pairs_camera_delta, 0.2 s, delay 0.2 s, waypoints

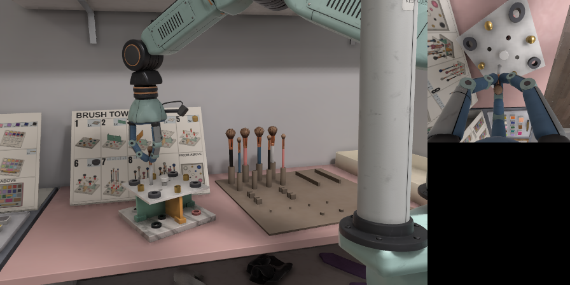R -164 36 833, 2 97 23, -38 22 -90, 3, tips 0 -10 146, 8 5 146, -9 5 146. Base. Camera 369, -2 -98 -20

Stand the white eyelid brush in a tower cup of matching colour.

position x=+0 y=+5 z=+1 grip=-3 thumb thumb_x=+0 thumb_y=+1 thumb_z=-1 index index_x=-1 index_y=+0 index_z=-1 middle middle_x=+1 middle_y=-1 middle_z=-1 | base forward=+0 left=+0 turn_left=+0.0
